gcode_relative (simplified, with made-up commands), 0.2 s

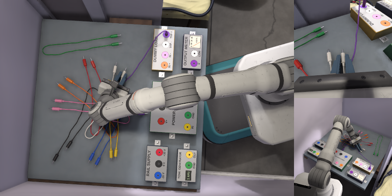R 593 -196 17, -48 -60 -64, -78 62 0, 11. Base. Camera 551 51 1427, -2 -9 -100, -96 27 -1

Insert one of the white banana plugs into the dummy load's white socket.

G91 G1 X-1.0 Y-0.7 Z10.8 A-0.2 B-0.4 C0.0 S0.0
